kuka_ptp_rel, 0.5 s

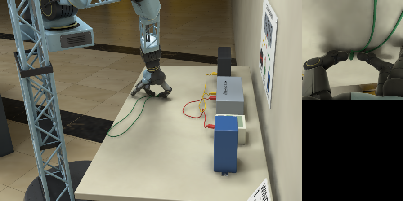R joints 66 73 38 133 -130 23 -51, 474 -105 789, 21 27 -94, -68 73 6, 21, tips 0 -23 157, 30 124 157, 0 21 160, -30 125 157. Torso joints 652. Base. Camera -224 -1783 1579, 33 85 -41, 92 -39 -5

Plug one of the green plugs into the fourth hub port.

PTP_REL {A1 -0.12, A2 0.06, A3 0.09, A4 -0.02, A5 0.03, A6 0.11, A7 0.10}
GRIP(20.4)
SET_middle({middle_x 0.0, middle_y -1.8, middle_z 0.0})
